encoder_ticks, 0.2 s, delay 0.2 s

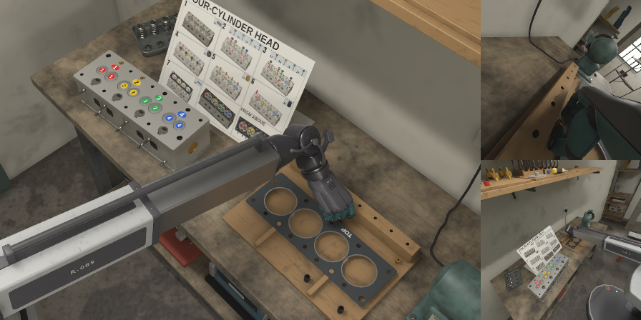R joints -6 79 276 -38 -76 90, 833 -21 16, 1 0 -100, 26 -97 0, 4, tips 18 31 104, 18 65 105, 6 36 86, -8 31 78, -18 32 70. Torso joints 708. Base. Camera 266 -555 1274, 29 51 -81, 87 -50 0
1976,2949,276,1620,1185,3070,4,18,31,104,18,65,105,6,36,86,-8,31,78,-18,32,70,708,0,0,2048

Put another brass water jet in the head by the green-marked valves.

1976,2949,276,1620,1185,3070,0,18,35,104,20,56,103,6,36,86,-9,31,77,-18,33,70,708,0,0,2048
